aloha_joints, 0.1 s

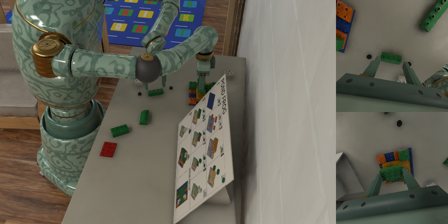R joints 102 2 -93 63 -124 104 21, 592 8 829, 0 -1 -100, -12 99 -1, 57. L joints 101 13 -101 112 111 -96 63, 403 -1 791, 0 -1 -100, -92 -40 0, 62. Torso joints 198. Base. Camera 633 -1115 1790, -11 69 -71, 99 16 0
[1.765, 0.231, -1.756, 1.955, 1.940, -1.681, 1.092, 0.56, 1.787, 0.042, -1.628, 1.098, -2.162, 1.824, 0.367, 0.52, 0.198, 0.000, 0.000, 0.000]

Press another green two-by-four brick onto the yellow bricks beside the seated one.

[1.765, 0.231, -1.756, 1.955, 1.940, -1.681, 1.091, 0.56, 1.787, 0.043, -1.629, 1.099, -2.162, 1.824, 0.366, 0.42, 0.199, 0.000, 0.000, 0.000]
